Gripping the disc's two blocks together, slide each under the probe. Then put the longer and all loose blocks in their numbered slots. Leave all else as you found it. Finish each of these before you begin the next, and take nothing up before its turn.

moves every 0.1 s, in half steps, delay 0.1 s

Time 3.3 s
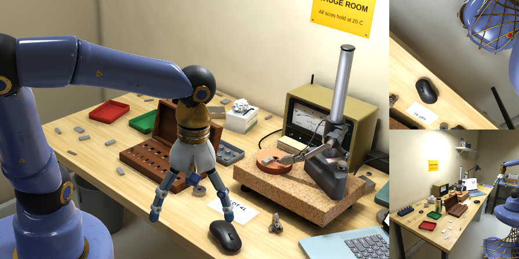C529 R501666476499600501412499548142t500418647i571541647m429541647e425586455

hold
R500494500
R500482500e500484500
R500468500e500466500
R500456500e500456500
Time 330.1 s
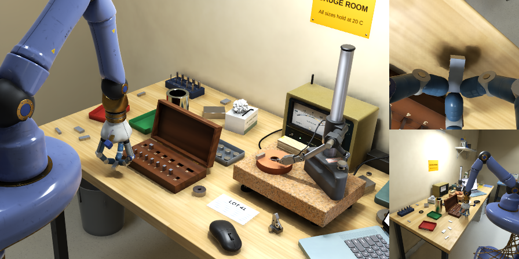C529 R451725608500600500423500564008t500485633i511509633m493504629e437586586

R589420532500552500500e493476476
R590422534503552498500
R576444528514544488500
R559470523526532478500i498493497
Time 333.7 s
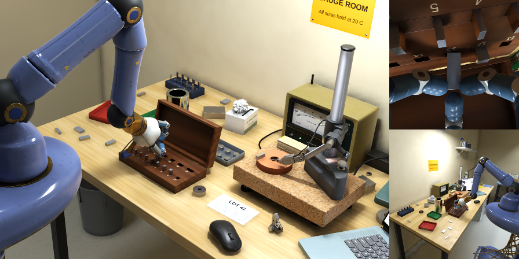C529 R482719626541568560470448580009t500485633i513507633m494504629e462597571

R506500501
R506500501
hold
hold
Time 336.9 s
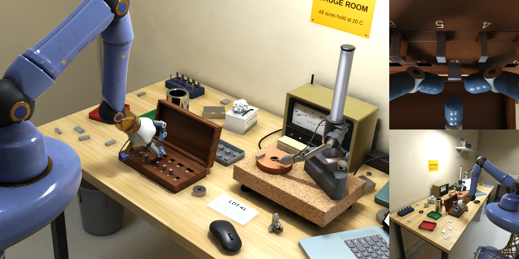C529 R481722626550571549464466587020t500480633i518510633m488507630e453597582

hold
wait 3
R495478496
R493458493497500502500
R496450493488500515500i499500500m499501501
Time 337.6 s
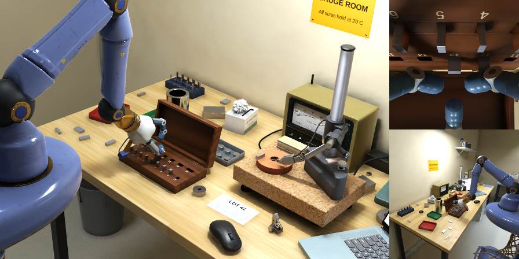C529 R480719625550571549464466587022t500480633i518510633m486508630e452595582

R501452497480498528500t500501500m498501502
R502452496468498538500i499499499
R499456496458498545500m498501501
R493458500454498547500
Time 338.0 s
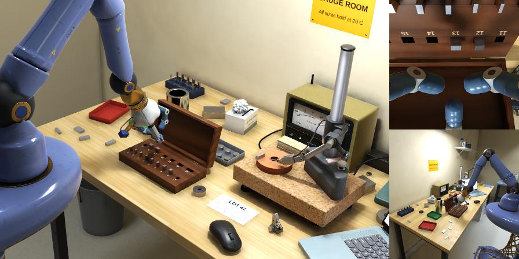C529 R480709624533588535470475592022t500481633i517510633m485509632e443581575

R486462504452500544500t500498500i501501500m498501501
R464478519457502536500m498501500
R441498537466502528500t500499500
R419518556481500515500
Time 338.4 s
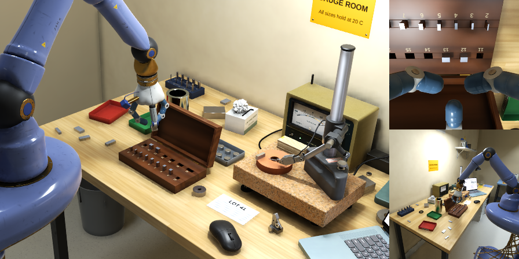C529 R473703626504600506474496597025t500479633i518510633m483510633e430581584

R406532567493500504500
R401536571498502501500
R404536569
R414538562
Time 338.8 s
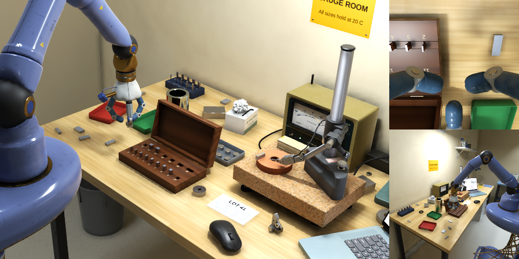C529 R453710640500600499475501597025t500480633i518510633m482510632e421588595

R429540552
R458542530
R485538510e492526520
R500522500
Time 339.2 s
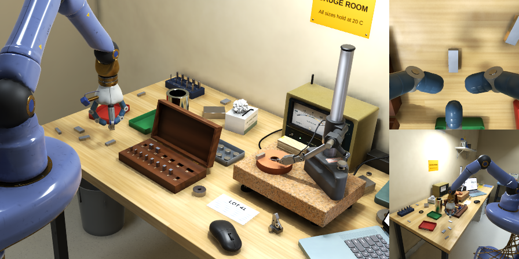C529 R440719649500600499475501597025t500480633i518510633m482510632e414595602

R502508499
hold
R500500500500502500500
hold
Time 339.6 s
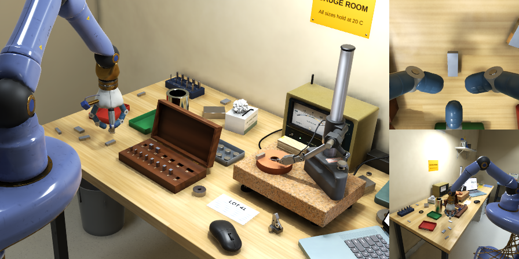C529 R441721649500600500475501597025t500480633i518510633m482510632e413597603

hold
R508516504
R516534509501502502500
R517542511501504502500
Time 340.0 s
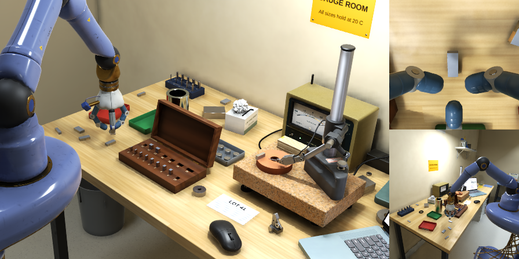C529 R442723649500600499476501597025t500480633i518510633m482510632e414598604

R513540508
R508532504502502499500
R505526504
R500522500
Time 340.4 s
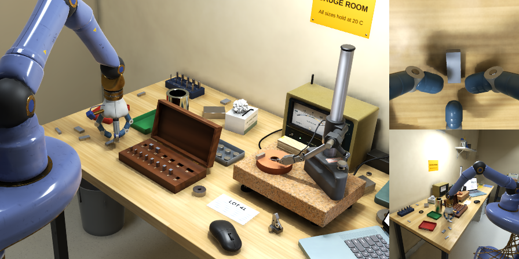C529 R444731651500600500478500598025t500480633i518510633m482510632e417606607

R500520500
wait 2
R500502500
hold
Rt500503500i498499500m502499500
